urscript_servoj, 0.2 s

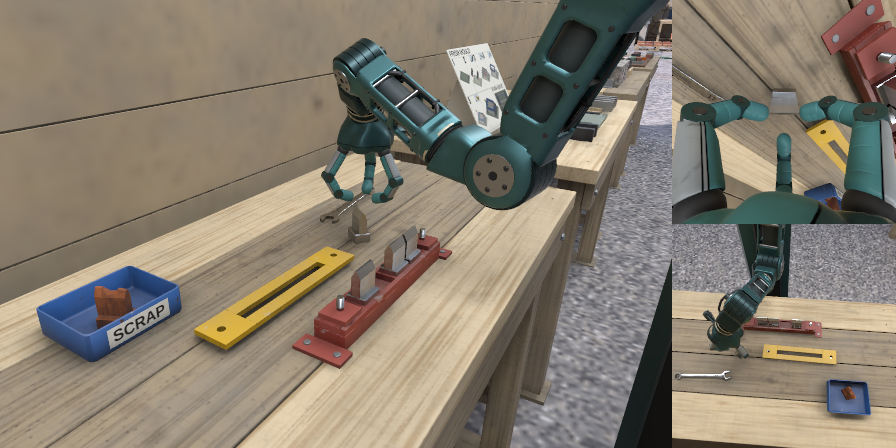R joints 34 13 107 -34 -96 -131, 372 -270 76, 0 0 -100, 8 100 0, 39, tips 0 -28 136, 24 14 136, -24 14 137. Torso joints 696. Base. Camera 301 563 389, 13 -91 -40, -99 -15 1
servoj([0.5909, 0.2353, 1.8590, -0.5982, -1.6790, -2.2818])
rq_move(188)
set_thumb([0.000, -0.028, 0.136])
set_index([0.024, 0.014, 0.136])
set_middle([-0.024, 0.014, 0.137])
set_torso([0.696])
set_base([0.000, 0.000, 0.0000])

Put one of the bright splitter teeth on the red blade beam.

servoj([0.5894, 0.2240, 1.8275, -0.5966, -1.6440, -2.2563])
set_index([0.025, 0.015, 0.136])
set_base([0.000, 0.000, 0.0001])
